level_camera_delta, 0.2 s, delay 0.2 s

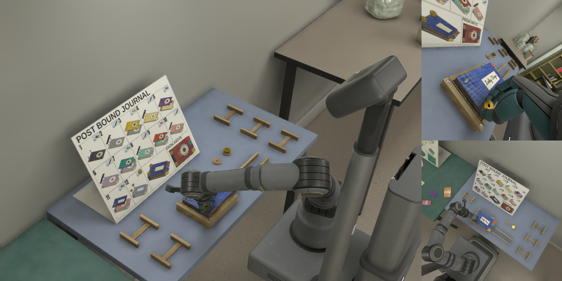R 28 1201 1126, 0 100 0, 47 0 88, 17, tips 13 23 104, 18 52 106, 4 53 105. Base. Camera 1264, 2 64 76, 100 -4 0

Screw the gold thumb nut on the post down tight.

R500499500500486499506t500497500i500503500m500503500 B500500500
